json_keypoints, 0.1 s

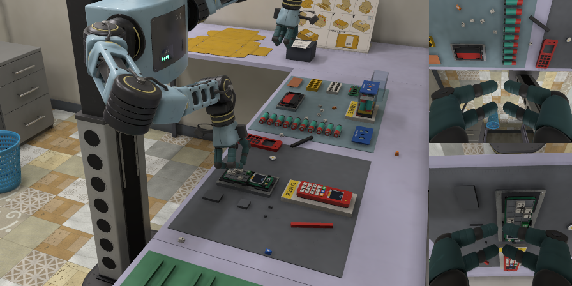R 371 -136 862, 27 0 -96, 2 100 1, 5, tips 19 -11 109, 19 11 109, -19 10 109, -19 -11 109. L 350 339 1049, -12 0 -99, 0 -100 0, 7, tips 19 12 109, 19 -12 109, -19 -12 109, -19 12 109. Base. Camera 713 -1099 1492, -34 81 -48, 92 39 0
{"right": {"points": [338.1, -135.9, 977.1, 370.8, -148.4, 861.6, 371.2, -123.2, 861.8], "thumb": [18.6, -10.8, 109.3], "index": [18.6, 10.7, 109.1], "middle": [-18.6, 10.2, 109.1], "ring": [-18.6, -10.6, 109.3]}, "left": {"points": [364.1, 339.2, 1168.3, 349.9, 325.2, 1049.2, 349.9, 352.5, 1049.1], "thumb": [18.6, 11.9, 108.9], "index": [18.6, -11.6, 108.7], "middle": [-18.6, -11.7, 108.7], "ring": [-18.6, 11.8, 109.0]}, "base": [0.0, 0.0, 0.000]}

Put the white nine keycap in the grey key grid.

{"right": {"points": [338.2, -197.6, 984.4, 367.2, -211.9, 868.0, 367.7, -184.1, 868.0], "thumb": [18.6, -11.4, 109.5], "index": [18.6, 11.7, 109.3], "middle": [-18.6, 11.3, 109.2], "ring": [-18.6, -11.7, 109.5]}, "left": {"points": [363.9, 338.4, 1168.7, 349.8, 324.6, 1049.5, 349.8, 351.9, 1049.5], "thumb": [18.6, 12.4, 108.9], "index": [18.6, -11.7, 108.8], "middle": [-18.6, -11.7, 108.9], "ring": [-18.6, 12.0, 109.1]}}
